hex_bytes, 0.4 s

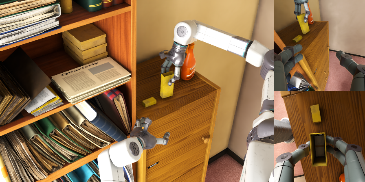R 139 946 1314, -26 96 -14, -43 1 90, 23, tips 0 -20 146, 12 20 147, -12 20 147. L 74 936 994, 44 35 82, 84 17 -52, 74, tips 0 46 146, 12 -45 147, -12 -45 147. Camera 2281, 0 61 79, 100 0 0

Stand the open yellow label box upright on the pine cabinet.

7FA8037FD8008008009C98007488028008B48028008B380180580380C800800800683800800800800800800800800800
